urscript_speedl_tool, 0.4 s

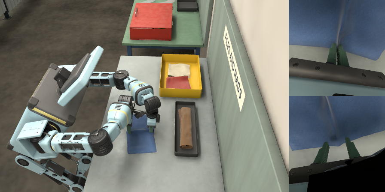R -117 1234 1141, 4 100 -1, -4 -1 -100, 45. L 9 1246 1138, -4 100 0, 3 0 100, 5. Base. Camera 1276, -2 65 76, 100 3 0

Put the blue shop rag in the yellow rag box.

speedl(in_tool([0.000, 0.000, 0.009, 0.00, 0.00, 0.00]), a=5) # right
rq_move(151) # right
speedl(in_tool([-0.002, 0.000, -0.003, 0.00, 0.00, 0.00]), a=5) # left
rq_move(240) # left
set_base([0.000, 0.000, 0.000])
